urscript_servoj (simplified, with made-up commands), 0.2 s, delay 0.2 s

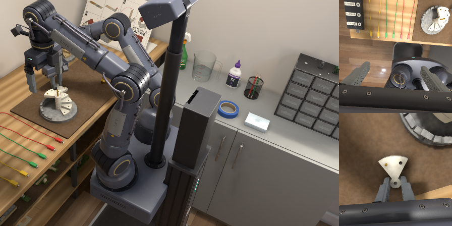R joints -20 48 -15 75 -9 62 -150, 564 -128 883, 0 0 -100, 28 96 0, 22. L joints -111 22 -114 75 0 113 -5, 303 218 1246, 0 0 -100, 0 -100 0, 110. Torso joints 462. Base. Camera -359 936 1983, 24 -71 -66, -89 -43 14
right: servoj([-0.3529, 0.8413, -0.2689, 1.3061, -0.1615, 1.0773, -2.6123])
right: rq_move(203)
left: servoj([-1.9357, 0.3919, -1.9936, 1.3093, 0.0070, 1.9701, -0.0806])
left: rq_move(0)
set_torso([0.462])
set_base([0.000, 0.000, 0.0000])

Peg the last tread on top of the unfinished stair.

right: servoj([-0.3536, 0.8374, -0.2689, 1.3051, -0.1619, 1.0831, -2.6128])
right: rq_move(255)
